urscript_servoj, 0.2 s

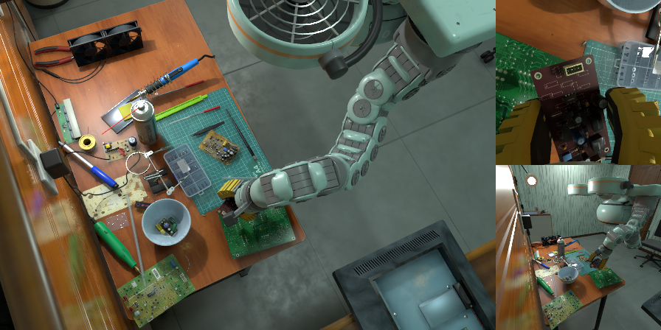R joints 84 15 -19 23 -58 -39 -33, 316 -439 95, -26 -29 -92, -84 -40 36, 47. Torso joints 507. Camera 574 -636 1167, -29 23 -93, 43 90 9
servoj([1.4657, 0.2632, -0.3378, 0.3940, -1.0110, -0.6864, -0.5720])
rq_move(118)
set_torso([0.507])

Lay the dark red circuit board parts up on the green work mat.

servoj([1.5838, 0.2473, -0.4551, 0.3824, -1.2329, -0.6700, -0.4695])
rq_move(149)
set_torso([0.504])
